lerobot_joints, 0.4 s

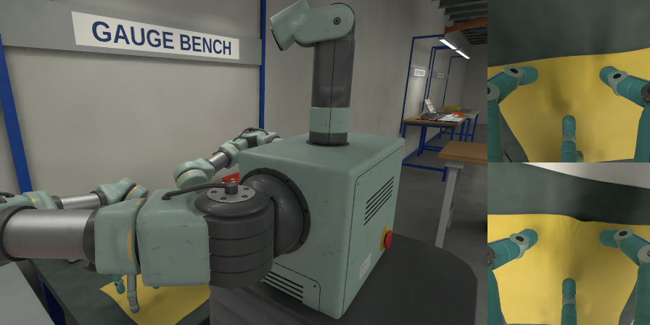R joints 89 16 -101 113 -125 97 95, 400 -14 896, 0 0 -100, -89 45 -1, 76, tips 0 -46 146, 40 23 147, -40 23 146. L joints 90 41 -103 124 -127 95 78, 398 166 896, 0 0 -100, 92 38 0, 76, tips 0 46 147, 40 -23 147, -39 -22 147. Torso joints 374. Base. Camera -167 452 1372, 62 -74 -26, -77 -64 0
{"right_j1.pos": 88.7, "right_j2.pos": 16.0, "right_j3.pos": -100.7, "right_j4.pos": 112.8, "right_j5.pos": -125.4, "right_j6.pos": 96.7, "right_j7.pos": 94.6, "right_grip.pos": 53, "right_thumb_x.pos": 0.0, "right_thumb_y.pos": -46.3, "right_thumb_z.pos": 146.2, "right_index_x.pos": 39.6, "right_index_y.pos": 22.7, "right_index_z.pos": 146.6, "right_middle_x.pos": -39.5, "right_middle_y.pos": 23.2, "right_middle_z.pos": 146.4, "left_j1.pos": 89.8, "left_j2.pos": 40.9, "left_j3.pos": -103.1, "left_j4.pos": 124.4, "left_j5.pos": -126.5, "left_j6.pos": 94.8, "left_j7.pos": 78.3, "left_grip.pos": 53, "left_thumb_x.pos": 0.0, "left_thumb_y.pos": 46.4, "left_thumb_z.pos": 146.9, "left_index_x.pos": 40.0, "left_index_y.pos": -23.2, "left_index_z.pos": 146.8, "left_middle_x.pos": -39.4, "left_middle_y.pos": -22.5, "left_middle_z.pos": 146.7, "t1.pos": 374.1, "forward.pos": 0.0, "left.pos": 0.0, "turn_left.pos": 0.0}

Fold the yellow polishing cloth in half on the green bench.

{"right_j1.pos": 89.7, "right_j2.pos": 15.1, "right_j3.pos": -102.0, "right_j4.pos": 113.1, "right_j5.pos": -124.1, "right_j6.pos": 95.1, "right_j7.pos": 86.1, "right_grip.pos": 54, "right_thumb_x.pos": 0.0, "right_thumb_y.pos": -46.6, "right_thumb_z.pos": 146.2, "right_index_x.pos": 40.3, "right_index_y.pos": 23.1, "right_index_z.pos": 146.4, "right_middle_x.pos": -39.8, "right_middle_y.pos": 23.5, "right_middle_z.pos": 146.4, "left_j1.pos": 91.0, "left_j2.pos": 40.3, "left_j3.pos": -104.5, "left_j4.pos": 125.1, "left_j5.pos": -125.7, "left_j6.pos": 93.5, "left_j7.pos": 69.7, "left_grip.pos": 54, "left_thumb_x.pos": 0.0, "left_thumb_y.pos": 47.1, "left_thumb_z.pos": 146.5, "left_index_x.pos": 40.7, "left_index_y.pos": -23.7, "left_index_z.pos": 146.6, "left_middle_x.pos": -40.2, "left_middle_y.pos": -23.0, "left_middle_z.pos": 146.7, "t1.pos": 374.2, "forward.pos": 0.0, "left.pos": 0.0, "turn_left.pos": 0.0}
